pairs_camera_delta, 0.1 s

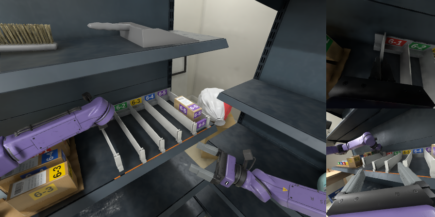R 119 168 520, -90 -35 25, 41 -52 75, 94. L -289 60 668, -40 25 88, 83 -32 46, 8. Base. Head 0 34. Camera 1400, 0 -82 -57

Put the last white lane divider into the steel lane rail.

R: position x=+0 y=+0 z=+0 grip=+1 | L: position x=+0 y=+17 z=+12 rotation rx=-0.1 ry=+0.1 rz=+0.0 grip=-8 | base forward=+0 left=+0 turn_left=+0.0
